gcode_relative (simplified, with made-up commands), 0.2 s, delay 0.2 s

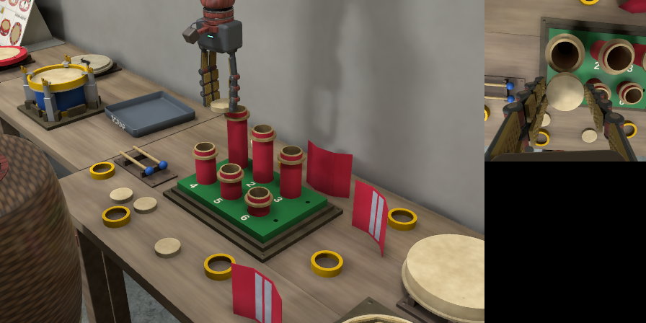R 607 110 230, 0 0 -100, 27 -96 0, 52. Base. Camera 12 -890 732, 47 73 -50, 83 -55 -2

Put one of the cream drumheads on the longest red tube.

G91 G1 X6.0 Y1.0 Z-10.1 A0.0 B0.0 C0.0 S52.0
